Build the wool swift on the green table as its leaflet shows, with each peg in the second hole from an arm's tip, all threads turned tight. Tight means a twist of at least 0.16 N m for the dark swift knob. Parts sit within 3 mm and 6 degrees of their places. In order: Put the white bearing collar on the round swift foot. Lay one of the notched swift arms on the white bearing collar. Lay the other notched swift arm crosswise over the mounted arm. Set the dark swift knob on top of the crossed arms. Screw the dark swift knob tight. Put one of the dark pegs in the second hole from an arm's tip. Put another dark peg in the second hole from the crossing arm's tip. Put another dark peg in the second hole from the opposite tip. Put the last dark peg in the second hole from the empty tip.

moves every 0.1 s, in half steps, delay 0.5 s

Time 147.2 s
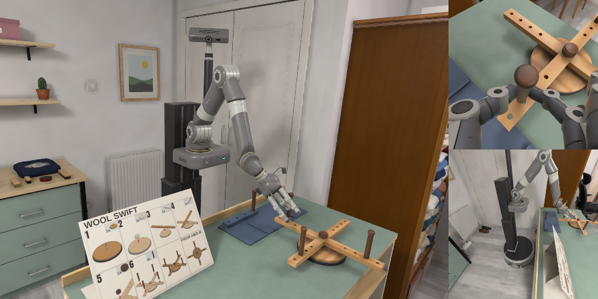C515 R577640549571571495493500400013t500480675i530602674m500516677r470596676e501502587

R500508500
R500508500
R500510500
R500510500
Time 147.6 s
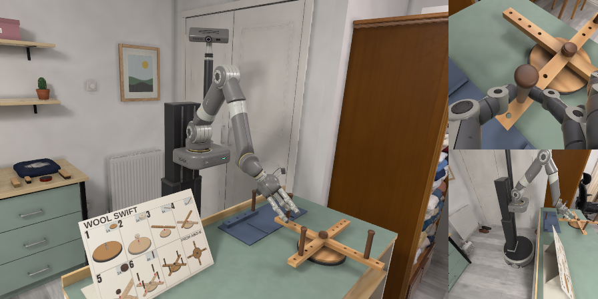C515 R577641548571570493493498400013t500480675i530602674m500516677r470596676e502503587

R500510500
R500510500
R500508500
R500508500
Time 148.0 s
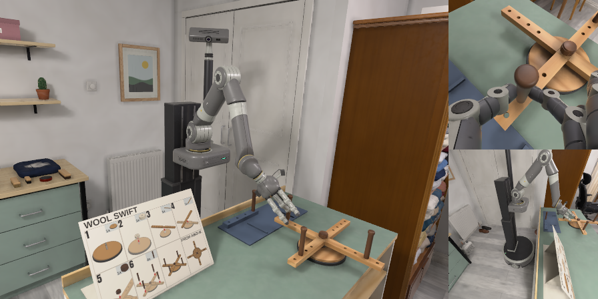C515 R577643548571570493493497400013t500480675i530602674m500516677r470596676e503504585

R500508500
R500508500
R500506500
hold
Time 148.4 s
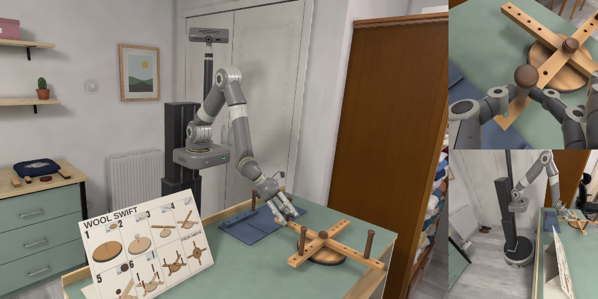C515 R577645548571570493493497400013t500480675i530602674m500516677r470596676e504506584

hold
Rt500509497i500504497m500486495r500499500
Rt500503499i500502499m500495499
Rt500499500i500501500m500501500r500501500
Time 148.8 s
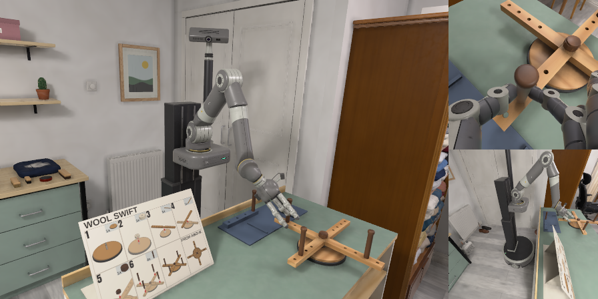C515 R577647548571570493493497400013t500480675i530602674m500516677r470596676e505507583

Rt500498500m500502500r500501500
Rt500497500m500503499
Rt500496500i500499500m500504500
Rt500491500i500511493m500509500r500514492
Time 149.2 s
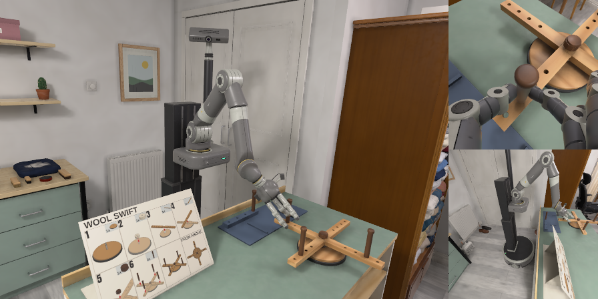C515 R577647548571570493493497400014t500480675i530601674m500517678r470595676e505507583

Rt500493500i500517488r500520488
Ri500517488m500506500r500520487
Ri500510492r500516489
Ri500509493r500511492
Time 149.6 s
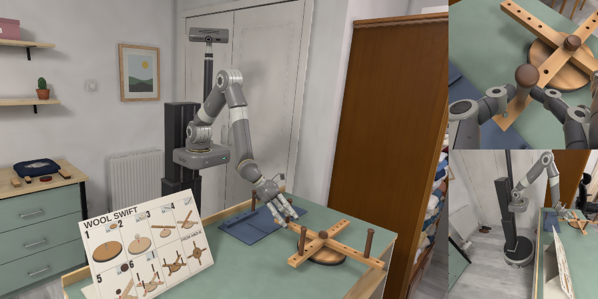C515 R577647548571570493493497400020t500477675i530602674m500520678r470596676e505507583

Ri500505496
Ri500505496r500503497
hold
Rr500503497
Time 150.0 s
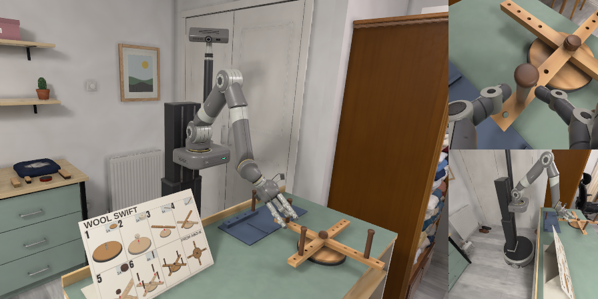C515 R577647548571570493493497400034t500470675i530618663m500528678r470617663e505507583

R498498501r500505496
R492492500i500502498
R482482501r500503497
R472474504
